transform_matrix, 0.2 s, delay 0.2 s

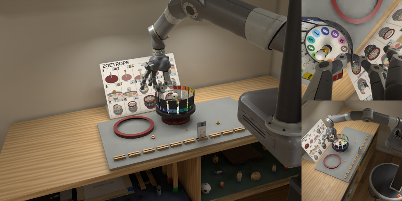R 718 298 914, 3 3 -100, 78 62 4, 0, tips 0 -12 175, 30 95 176, 0 9 177, -30 95 176. Base. Camera -548 529 1414, 91 -13 -40, -17 -98 -7
matrix: -0.622 0.783 0.029 0.718 0.783 0.621 0.026 0.298 0.003 0.039 -0.999 0.914; gripper: 0.000; thumb: 0.000 -0.012 0.175; index: 0.030 0.095 0.176; middle: 0.000 0.009 0.177; ring: -0.030 0.095 0.176
base: 0.000 0.000 0.000

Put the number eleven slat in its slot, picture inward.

matrix: -0.622 0.783 0.029 0.718 0.783 0.621 0.027 0.299 0.003 0.040 -0.999 0.906; thumb: 0.000 0.008 0.164; middle: 0.000 -0.023 0.158
